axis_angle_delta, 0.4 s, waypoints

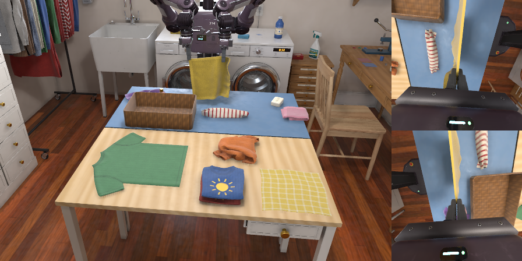R 526 -70 281, -1 8 -100, 100 0 0, 2. L 525 122 276, 0 0 -100, -100 0 0, 3. Base. Camera 2288 144 870, -85 -8 -51, -10 99 0

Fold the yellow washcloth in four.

right position: 4.6 0.0 -1.0; rotation: -0.91 -0.41 0.02 0.9; gripper: 0.4
left position: 4.5 0.1 -1.0; rotation: 0.07 -0.27 0.96 1.1; gripper: 0.4
base: 0.0 0.0 0.0
